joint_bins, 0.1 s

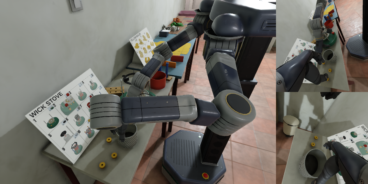R joints -39 66 -66 35 40 -50 30, 451 333 112, 0 0 -100, 66 75 0, 96, tips 15 -22 118, 21 115 118, 4 116 120, -12 117 116, -28 113 96. L joints 81 81 -73 61 111 -102 -91, 405 492 264, 0 0 -100, -25 97 0, 39, tips 15 -20 124, 23 -73 126, 6 -74 126, -10 -40 65, -21 -39 60. Torso joints 631. Base. Camera 265 828 700, 18 -78 -59, -98 -20 -4

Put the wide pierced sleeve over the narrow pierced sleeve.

128 126 128 127 127 131 129 255 128 128 128 128 128 128 128 128 128 128 128 128 128 128 128 128 128 128 128 128 128 128 104 128 128 128 128 128 128 128 128 128 128 128 128 128 128 128 128 128 128 128
